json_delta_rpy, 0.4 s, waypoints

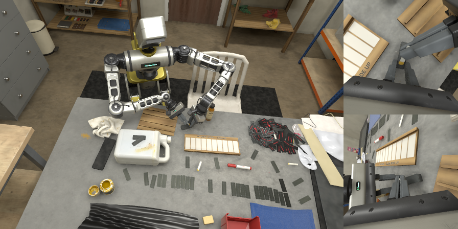R 414 154 767, 59 53 -62, 6 -78 -62, 1. L 415 191 736, 3 -34 -94, -100 -8 0, 23. Base. Camera 1090 -157 1848, -56 18 -81, 25 97 4

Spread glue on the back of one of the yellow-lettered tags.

{"right": {"position": {"x": -0.2, "y": -1.2, "z": -3.0}, "rotation": {"roll": -0.1, "pitch": 0.2, "yaw": 0.2}, "grip": 0.00}, "left": {"position": {"x": -0.2, "y": -1.1, "z": 0.7}, "rotation": {"roll": -0.2, "pitch": 0.0, "yaw": 0.0}, "grip": 0.00}, "base": {"forward": -0.1, "left": 0.1, "turn_left": 0.0}}
